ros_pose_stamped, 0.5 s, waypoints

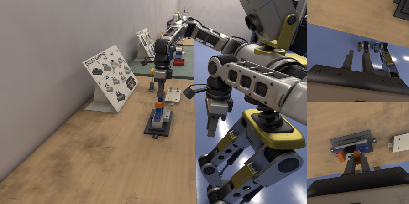R 444 -51 145, 2 0 -100, -17 -99 0, 15. L 290 229 152, 0 0 -100, -17 -99 0, 26. Base. Camera 466 697 507, 1 -88 -48, -100 -2 0
right_pose: {position: {x: 0.4438, y: -0.0515, z: 0.1452}, orientation: {x: 0.996, y: -0.086, z: 0.009, w: 0.001}}
right_gripper: {position: 0.0154}
left_pose: {position: {x: 0.2905, y: 0.2292, z: 0.1522}, orientation: {x: -0.997, y: 0.083, z: 0.001, w: 0.000}}
left_gripper: {position: 0.0264}
base: {forward: 0.0000, left: 0.0000, turn_left: 0.000}

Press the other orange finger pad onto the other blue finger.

right_pose: {position: {x: 0.4441, y: -0.0511, z: 0.1416}, orientation: {x: 0.996, y: -0.086, z: 0.006, w: 0.001}}
right_gripper: {position: 0.0005}
left_pose: {position: {x: 0.2900, y: 0.2294, z: 0.1523}, orientation: {x: -0.996, y: 0.089, z: -0.001, w: -0.001}}
base: {forward: 0.0006, left: -0.0001, turn_left: 0.000}
